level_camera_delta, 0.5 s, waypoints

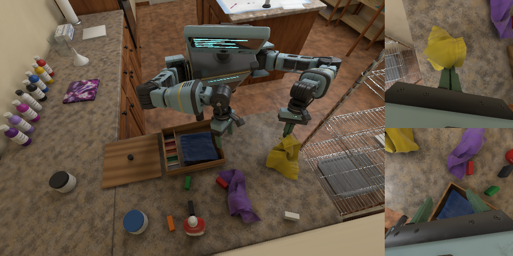R 103 670 411, 13 96 -23, -59 -11 -80, 80. L 391 725 455, -10 91 -40, -97 0 25, 2. Base. Camera 1763, -4 82 57, 100 5 0

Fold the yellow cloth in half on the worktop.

R496500510499497494500 L497479502497500501498
